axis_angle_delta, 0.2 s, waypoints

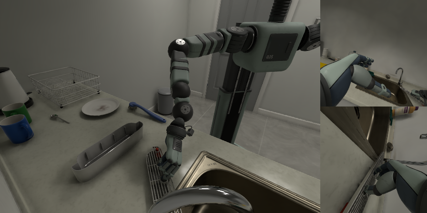R 496 -624 18, 5 -58 -81, 100 7 1, 21, tips 13 16 105, 12 63 105, 5 36 62, -8 34 56. L 459 51 338, 3 -97 -25, -93 6 -35, 81, tips 13 10 103, 18 -89 104, 3 -89 105, -11 -90 102. Camera 807 -674 436, -86 12 -50, 14 99 0

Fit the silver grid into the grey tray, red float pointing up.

right position: 0.0 -0.1 0.1; gripper: 2.0; thumb: 0.0 -0.1 0.0; index: 0.0 -0.2 0.0; middle: 0.0 0.0 0.0; ring: 0.0 0.0 0.0
left position: 0.0 0.0 0.0; rotation: -0.53 -0.85 -0.06 0.1
